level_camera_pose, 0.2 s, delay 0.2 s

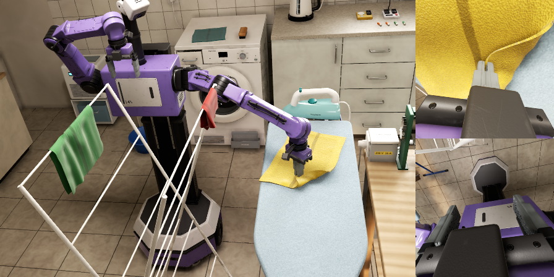R -425 749 1626, 0 100 0, -98 0 18, 94. L 227 1126 1360, 1 100 -1, 62 -2 -78, 3. Camera 2028, -7 56 83, 99 12 0
R394687657500600500402500518094 L557781590501600499562498422003

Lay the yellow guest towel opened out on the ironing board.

R394687656 L562773578517597481560475424004
